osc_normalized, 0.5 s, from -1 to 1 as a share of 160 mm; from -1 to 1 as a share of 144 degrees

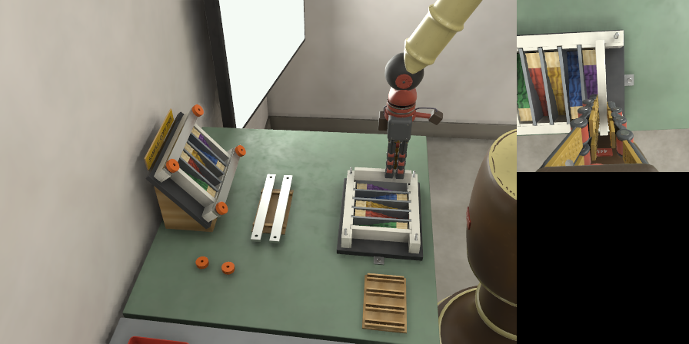R 395 -9 94, 0 0 -100, 0 -100 0, 11. Base. Camera 451 1081 1022, 20 -73 -65, -98 -19 -8

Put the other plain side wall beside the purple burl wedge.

[0.005, -0.008, -0.053, 0.000, 0.000, 0.000, 0.91, 0.000, 0.000, 0.000]
